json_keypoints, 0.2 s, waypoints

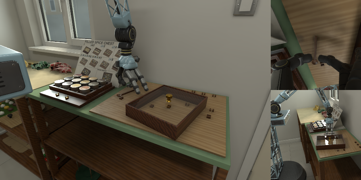R 672 109 55, -2 -2 -100, -9 -100 2, 16, tips 0 -23 157, 30 122 159, 0 17 158, -30 123 158. Base. Camera 94 -456 381, 69 60 -40, 66 -76 0
{"arm": {"points": [674.0, 110.3, 175.2, 673.6, 126.6, 55.0, 670.1, 90.5, 55.6], "thumb": [0.0, -22.8, 157.0], "index": [30.3, 122.3, 158.6], "middle": [0.0, 16.7, 158.0], "ring": [-30.3, 122.6, 158.2]}, "base": [0.0, 0.0, 0.000]}

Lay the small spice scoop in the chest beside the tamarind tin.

{"arm": {"points": [673.3, 109.8, 167.6, 673.5, 127.7, 47.3, 669.7, 88.1, 48.0], "thumb": [0.0, -22.5, 157.9], "index": [30.3, 124.3, 156.8], "middle": [0.0, 20.6, 159.6], "ring": [-30.3, 124.6, 156.4]}}
